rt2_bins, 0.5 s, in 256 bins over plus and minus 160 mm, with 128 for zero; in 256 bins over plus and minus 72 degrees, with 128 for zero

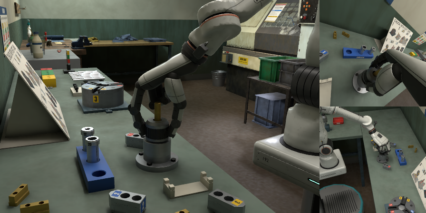R 514 -133 94, 0 1 -100, 62 -78 0, 49, tips 22 32 176, 34 102 178, 9 102 177, -14 60 80, -31 60 72. Camera 918 501 364, -52 -81 -27, -84 54 1

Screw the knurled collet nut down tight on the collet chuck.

0 129 128 128 128 128 38 191 128 128 128 128 128 128 128 128 128 128 128 128 128 128 128
